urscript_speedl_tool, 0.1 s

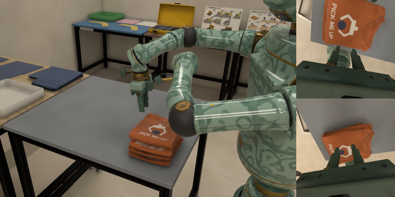R -3 512 930, 11 99 -3, 36 -1 93, 33. L 118 511 875, -9 99 5, 36 -1 93, 33. Base. Camera 686, 1 45 89, 100 -3 0

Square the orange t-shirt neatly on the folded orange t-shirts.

speedl(in_tool([-0.012, -0.107, 0.022, -0.20, 0.00, 0.01]), a=5) # right
rq_move(169) # right
speedl(in_tool([-0.001, -0.092, 0.016, -0.15, 0.06, -0.01]), a=5) # left
rq_move(167) # left
set_base([0.000, 0.000, 0.00])
